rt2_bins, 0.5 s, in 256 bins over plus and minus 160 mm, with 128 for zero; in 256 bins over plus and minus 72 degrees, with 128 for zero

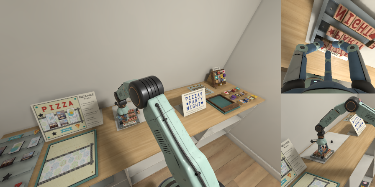R 568 119 72, 0 1 -100, -8 -100 -1, 27, tips 0 -22 147, 19 11 146, -18 11 146. Base. Camera 49 178 736, 73 -30 -62, -38 -93 0

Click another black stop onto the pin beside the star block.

0 151 30 128 128 128 109 196 128 128 128 128 128 128 128 128 128 128 128 128
